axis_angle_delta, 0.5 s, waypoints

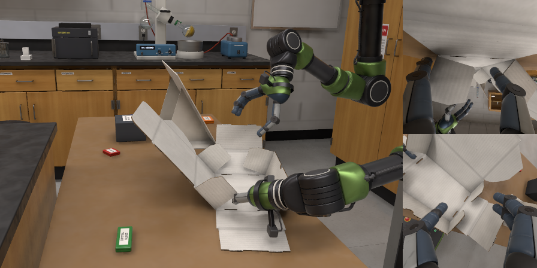R 427 -115 177, 60 -1 -80, 52 -76 40, 84, tips 0 -51 146, 12 50 146, -12 50 147. L 451 100 34, -1 -85 -53, 100 -4 6, 109, tips 0 48 151, 12 -75 147, -12 -81 144. Base. Camera 692 947 464, -12 -95 -29, -99 11 3

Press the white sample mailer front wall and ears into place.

right position: 1.4 1.2 -2.7; rotation: 0.33 0.33 -0.89 10.9; gripper: 7.5; thumb: 0.0 0.3 0.0; index: 0.0 -0.5 0.0; middle: 0.0 -0.5 0.0
left position: 0.7 0.8 0.1; rotation: 0.00 0.01 -1.00 4.2; gripper: 12.6; thumb: 0.0 4.0 -1.4; index: 0.0 -1.2 -0.9; middle: 0.0 -0.6 -0.6
base: 0.0 0.0 0.0
